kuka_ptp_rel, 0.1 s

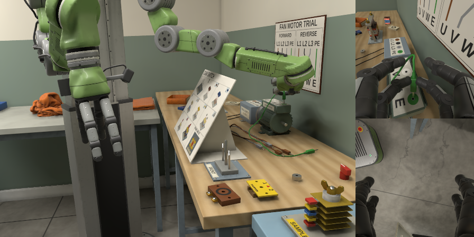R joints 10 -2 69 46 130 141 129, 553 -260 195, 8 6 -99, 98 -20 7, 126, tips 18 -74 147, 18 74 147, -18 74 147, -18 -74 147. L joints 24 20 51 8 69 131 -30, 392 578 189, -65 66 -38, 71 70 0, 29, tips 19 22 147, 18 -23 147, -18 -12 146, -18 9 145. Torso joints 820. Base. Camera 1109 -466 381, -79 57 -24, 59 81 -4

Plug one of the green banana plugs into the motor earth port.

R: PTP_REL {A1 -0.02, A2 0.06, A3 -0.04, A4 -0.04, A5 0.00, A6 -0.01, A7 0.02}
L: PTP_REL {A1 -0.25, A2 0.34, A3 -0.10, A4 -0.24, A5 -0.18, A6 0.39, A7 -0.15}
L: GRIP(29.0)
